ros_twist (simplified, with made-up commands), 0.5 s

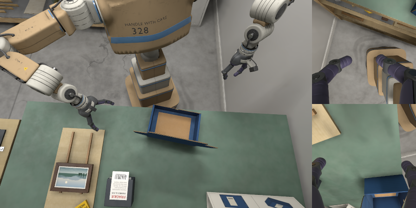R 365 -347 112, 24 24 -94, -71 71 0, 126, tips 0 -72 146, 0 72 147. L 388 294 177, 21 -4 -98, -1 -100 3, 39, tips 0 28 146, 0 -28 146. Base. Camera 594 -163 824, -28 10 -96, 32 95 1

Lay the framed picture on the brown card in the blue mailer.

right_twist: {linear: {x: 0.037, y: -0.251, z: 0.000}, angular: {x: 0.01, y: -0.01, z: -0.12}}
right_gripper: {position: 0.126}
right_thumb: {thumb_x: 0.000, thumb_y: 0.000, thumb_z: 0.000}
right_index: {index_x: 0.000, index_y: 0.000, index_z: 0.000}
left_twist: {linear: {x: 0.001, y: -0.001, z: 0.000}, angular: {x: 0.00, y: 0.00, z: 0.00}}
left_gripper: {position: 0.039}
left_thumb: {thumb_x: 0.000, thumb_y: 0.000, thumb_z: 0.000}
left_index: {index_x: 0.000, index_y: 0.000, index_z: 0.000}
cmd_vel: {linear: {x: 0.000, y: 0.000}, angular: {z: 0.000}}
